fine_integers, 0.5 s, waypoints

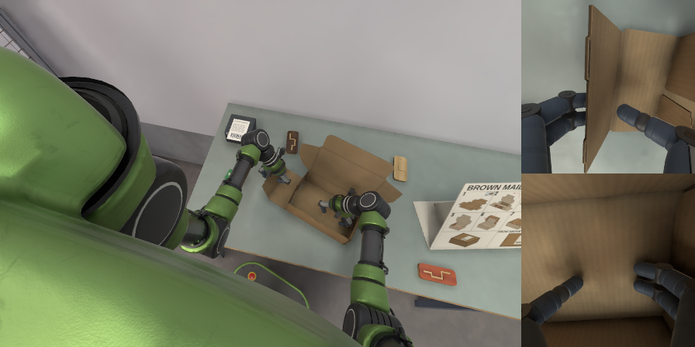R 480 -54 11, 1 0 -100, -1 -100 0, 59, tips 0 -38 137, 12 38 138, -12 37 138. L 480 215 48, 6 -6 -100, -1 -100 6, 21, tips 0 18 129, 12 -20 131, -12 -19 131. Base. Camera 83 35 926, 39 25 -89, 53 -85 0
47995,-5389,1119,-31377,96,-91,5884,0,-3840,13721,1151,3760,13817,-1152,3747,13811,48049,21503,4831,30801,-185,906,2084,0,1842,12920,1152,-1997,13080,-1152,-1906,13065,0,0,0

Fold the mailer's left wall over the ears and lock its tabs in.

47961,-5427,55,-31416,90,-64,6650,0,-4349,13812,1151,3846,13913,-1152,4047,14011,48193,20182,5486,31164,-235,1904,1367,0,888,13020,1152,-2254,13068,-1152,-2006,13065,0,-20,-7
